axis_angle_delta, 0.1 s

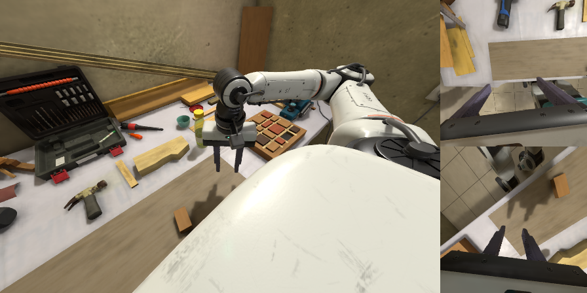R 302 -282 81, 0 -1 -100, 76 65 0, 47. L 330 331 225, 0 0 -100, 0 -100 0, 128. Base. Camera 125 -59 463, 48 -51 -71, -73 -68 0

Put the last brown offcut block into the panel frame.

right position: 0.0 5.3 0.0; rotation: 0.04 0.04 1.00 8.5
left position: 0.0 0.0 0.0; rotation: -0.99 0.13 0.00 0.1
base: 0.0 0.0 0.0
